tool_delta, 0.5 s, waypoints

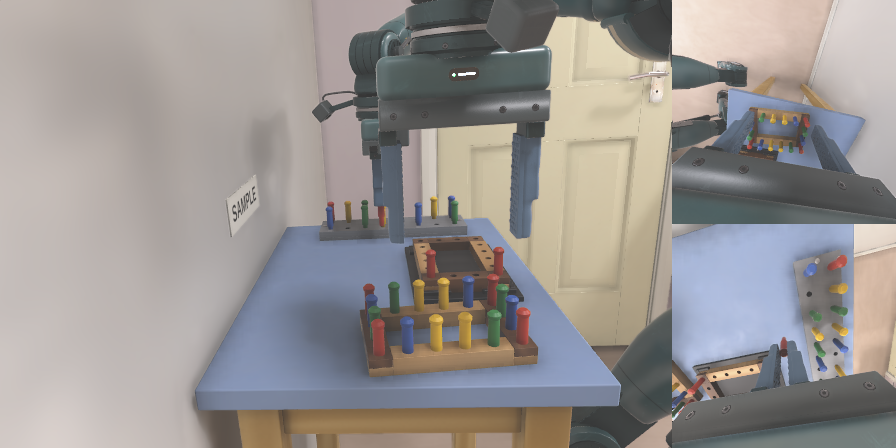R 56 181 732, -1 100 0, 7 0 100, 11. L 84 110 351, 0 100 -1, -100 0 7, 80. Base. Camera 1001, -2 29 96, 100 7 0

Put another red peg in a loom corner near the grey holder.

R446448502500499500489 L499500500500500500500 B499500500
